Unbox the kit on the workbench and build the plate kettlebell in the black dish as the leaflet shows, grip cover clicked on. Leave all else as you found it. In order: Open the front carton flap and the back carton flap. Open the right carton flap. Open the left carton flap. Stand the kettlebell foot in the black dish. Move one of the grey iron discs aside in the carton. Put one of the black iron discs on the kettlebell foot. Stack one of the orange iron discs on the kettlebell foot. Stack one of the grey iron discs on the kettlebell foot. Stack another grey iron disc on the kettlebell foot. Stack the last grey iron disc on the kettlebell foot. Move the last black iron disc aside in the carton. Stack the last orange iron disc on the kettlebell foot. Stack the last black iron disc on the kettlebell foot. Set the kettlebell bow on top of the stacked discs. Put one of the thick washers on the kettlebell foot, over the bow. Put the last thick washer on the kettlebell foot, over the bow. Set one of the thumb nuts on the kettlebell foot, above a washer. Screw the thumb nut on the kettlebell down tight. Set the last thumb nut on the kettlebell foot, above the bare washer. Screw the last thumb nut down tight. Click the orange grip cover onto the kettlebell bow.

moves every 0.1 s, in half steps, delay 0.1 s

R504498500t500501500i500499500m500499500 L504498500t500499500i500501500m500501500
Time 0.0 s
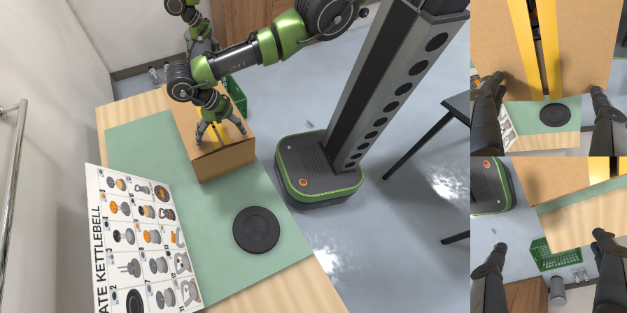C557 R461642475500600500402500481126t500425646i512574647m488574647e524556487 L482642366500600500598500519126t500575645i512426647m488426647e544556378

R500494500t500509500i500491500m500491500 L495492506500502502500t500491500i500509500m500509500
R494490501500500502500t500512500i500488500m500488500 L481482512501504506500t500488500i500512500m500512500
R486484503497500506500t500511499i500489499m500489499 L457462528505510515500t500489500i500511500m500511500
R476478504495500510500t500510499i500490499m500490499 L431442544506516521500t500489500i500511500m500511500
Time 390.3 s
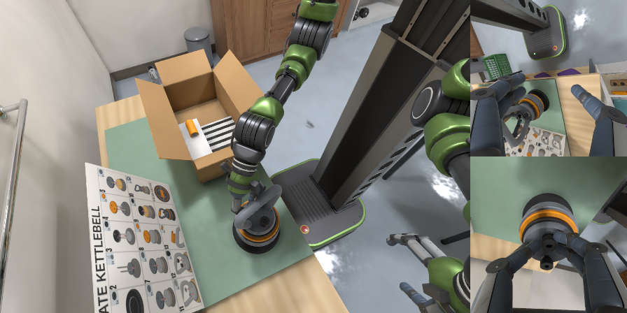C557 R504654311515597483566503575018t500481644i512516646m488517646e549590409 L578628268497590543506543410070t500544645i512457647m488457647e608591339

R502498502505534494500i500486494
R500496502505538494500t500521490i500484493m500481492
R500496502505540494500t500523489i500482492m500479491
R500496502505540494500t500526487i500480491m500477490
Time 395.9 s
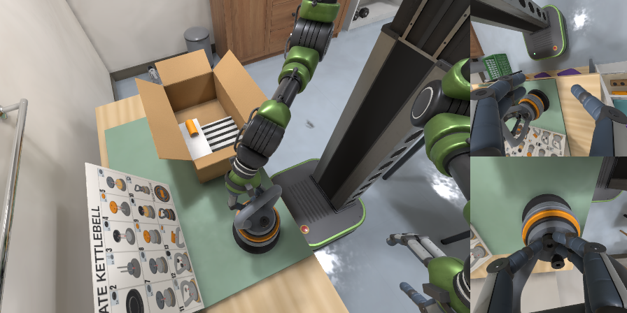C557 R503653311515597483589494545016t500483644i512514646m488518647e549589406 L578628268497590543506543410070t500544645i512457647m488457647e608591339

R479466528t500499500i500501500m500501500
R466444543t500497500i500503499m500502499
R463418551t500494500i500507500m500505499
R462396555502502500500t500485501i500516500m500513500
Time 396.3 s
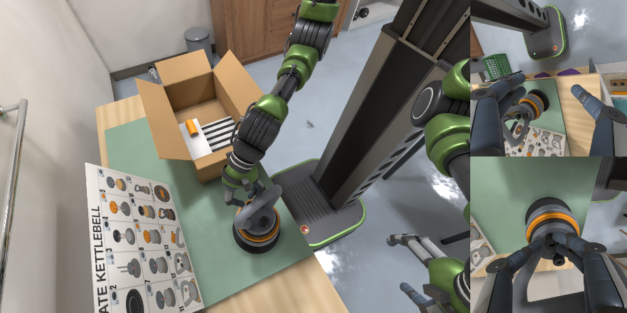C557 R501649314515597483589494545019t500481644i512515646m488519647e549589408 L578628268497590543506543410070t500544645i512457647m488457647e608591339

R458390562506504503500t500479501i500522500m500519500
R449398573511506507500t500484501i500518500
R435420588517510512500
R426438601521512514500
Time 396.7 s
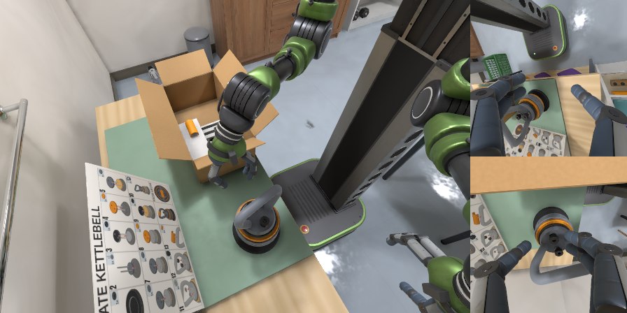C557 R493632324513598484590495543056t500462645i512535646m488536647e549590411 L578628268497590543506543410070t500544645i512457647m488457647e608591339

R421458611521514516500m500502500
R420472617521514516500t500499500
R424490621517514514500
R430506624513514511500
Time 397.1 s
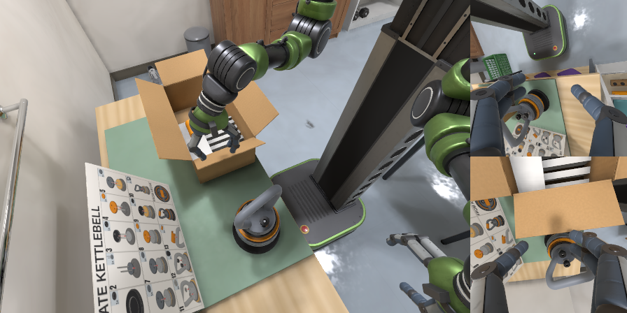C557 R480624341504600494593498536063t500460645i512539646m488540647e548591414 L578628268497590543506543410070t500544645i512457647m488457647e608591339

R437524626507512511500
R443536627503512508500
R445544627499510508500
R445544627499510508500
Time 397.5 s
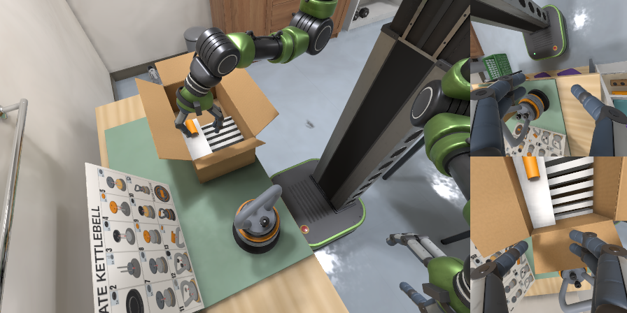C557 R469627361498600499596502529063t500459645i512539646m488540647e551591420 L578628268497590543506543410070t500544645i512457647m488457647e608591339

R445546627499510508500
R448548625499512508500
R453560612499510508500
R463574593499510506500
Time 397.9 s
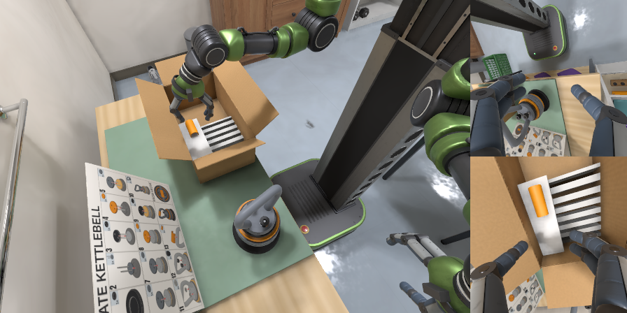C557 R460634381495600498597506523063t500459645i512539646m488540647e556592425 L578628268497590543506543410070t500544645i512457647m488457647e608591339

R478586560
R491584529
R499562508
hold
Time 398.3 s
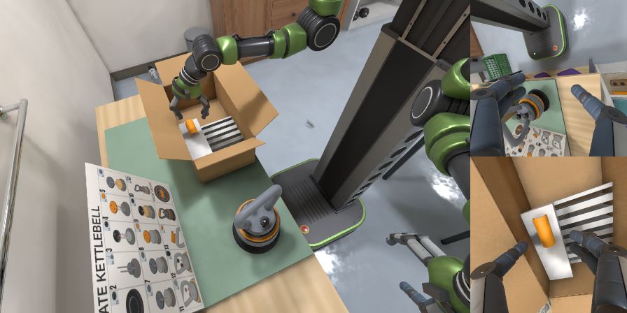C557 R455647393493600498598508519063t500459645i512539646m488540647e557592426 L578628268497590543506543410070t500544645i512457647m488457647e608591338

R502510500
hold
hold
hold
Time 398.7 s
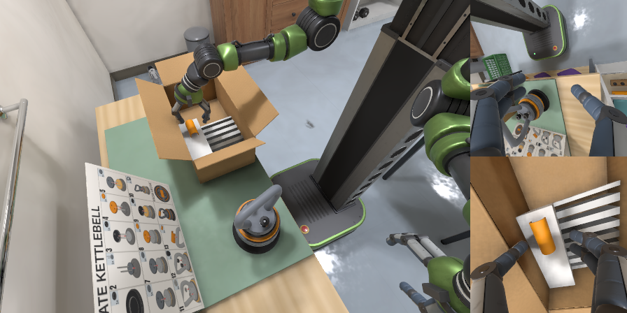C557 R455651393492600498598508519063t500459645i512539646m488540647e558592426 L578628268497590543506543410070t500544645i512457647m488457647e608591338

hold
hold
R500498500
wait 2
R502516498
R504530498500500502500
R504540500
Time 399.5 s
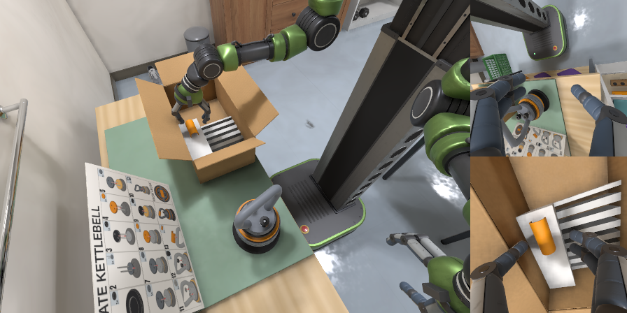C557 R454652393492600498598508519063t500459645i512539646m488540647e557592426 L578628268497590543506543410070t500544645i512457647m488457647e608591338

R504536500
R502532500
R502526500
R502518502
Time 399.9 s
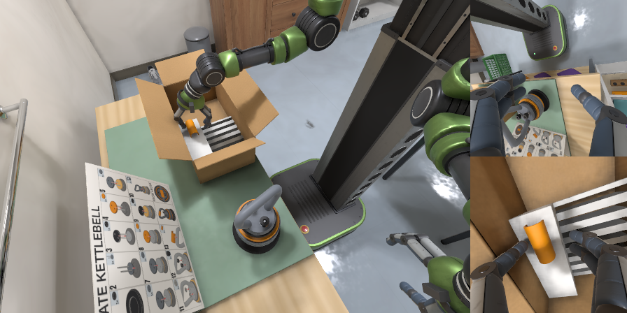C557 R455658393491600498598509519063t500459645i512539646m488540647e557592426 L578628268497590543506543410070t500544645i512457647m488457647e608591338

hold
hold
hold
hold
R500500500t500505500i500495500m500495500
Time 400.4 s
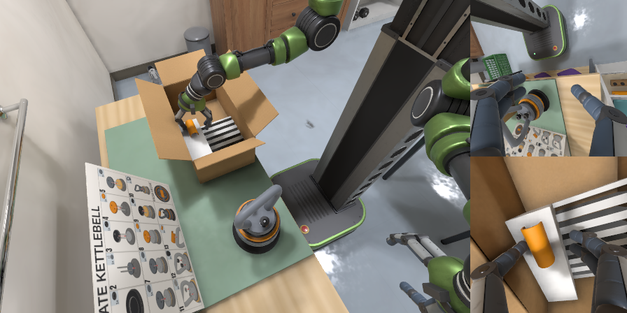C557 R455660393491600498598509519063t500459645i512539646m488540647e557592426 L578628268497590543506543410070t500544645i512457647m488457647e608591338

hold
Rt500505500i500495500m500495500
R500500500t500505500i500495500m500495500
Rt500505500i500495500m500495500
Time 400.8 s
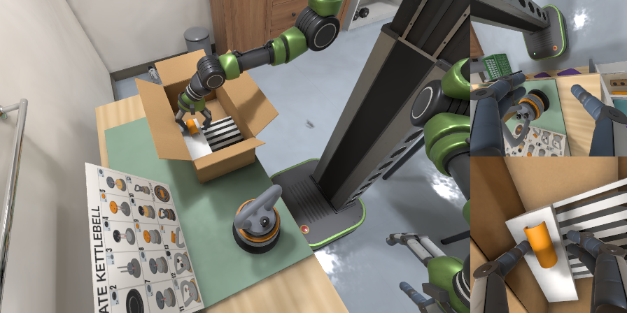C557 R455660393491600498598509519054t500464645i512535646m488536647e557592426 L578628268497590543506543410070t500544645i512457647m488457647e608591338

Rt500505500i500495500m500495500
Rt500505500i500495500m500495500
Rt500505500i500495500m500495500
Rt500505500i500495500m500495500
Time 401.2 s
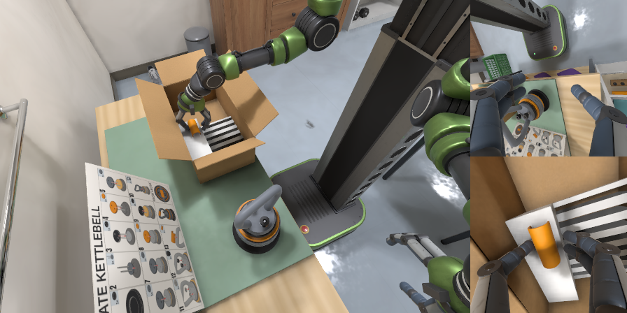C557 R455660393491600498598509519043t500469645i512530646m488530647e557592426 L578628268497590543506543410070t500544645i512457647m488457647e608591338

Rt500505500i500495500m500495500
Rt500505500i500495500m500499500
Rt500505500i500495500
Rt500505500i500495500
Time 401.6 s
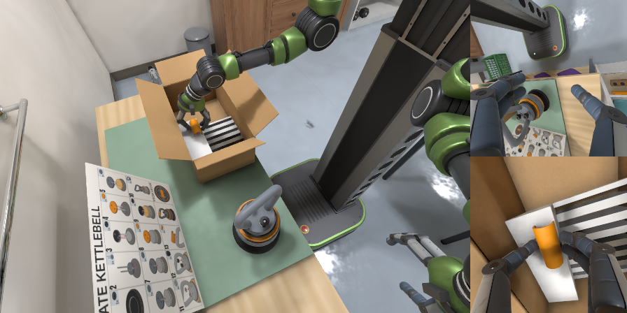C557 R455660393491600498598509519033t500476645i512524646m488527647e557592426 L578628268497590543506543410070t500544645i512457647m488457647e608591338

Rt500501500i500499500m500498499
Rt500508497i500493498m500490498
Rt500517493i500486495m500484495
Rt500522490i500482493m500480494
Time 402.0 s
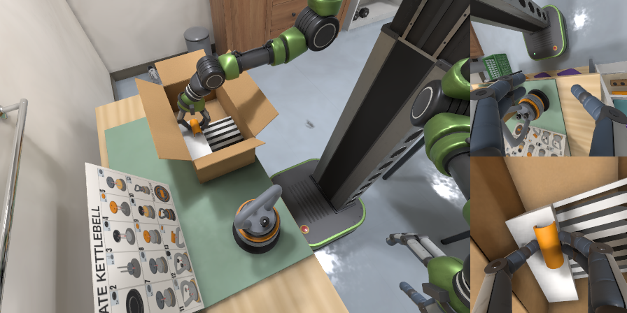C557 R455660393491600498598509519028t500479645i512522647m488526647e557592426 L578628268497590543506543410070t500544645i512457647m488457647e608591338

Ri500482493
Ri500481493
R500500500t500520492
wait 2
R500496500 L502494502
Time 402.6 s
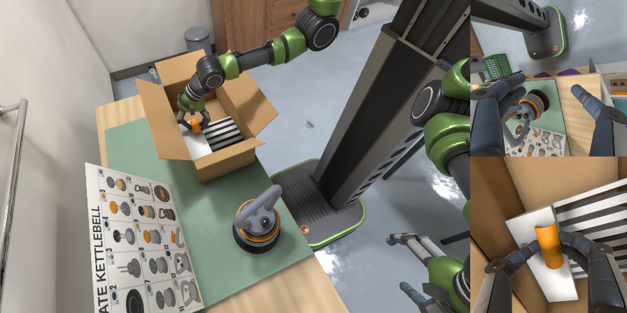C557 R455660393491600498598509519026t500480644i512522646m488525646e557592426 L578628268497590543506543410070t500544645i512457647m488457647e608591338

R500482500e500482500 L502482500e500482500
R500464500e500464500 L502462500e500464500
R502444500e500448500 L502446500e500448498
R504438502e502444500 L502438502e500444500
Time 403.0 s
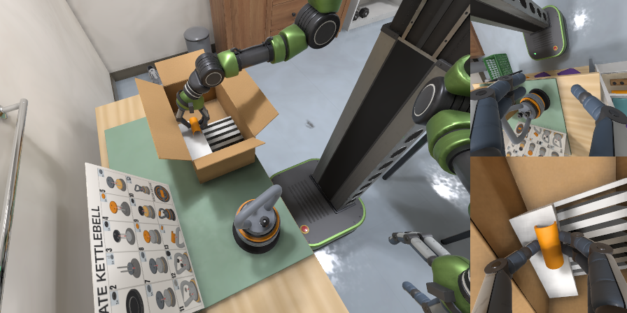C557 R454657393491600498598509519026t500480644i512522646m488525646e557590426 L578624268497590543506543410070t500544645i512457647m488457647e608589338

R504442502e500444500 L502442502e500444500
R502456502e498450500 L502456502e500450502
hold
L502490502
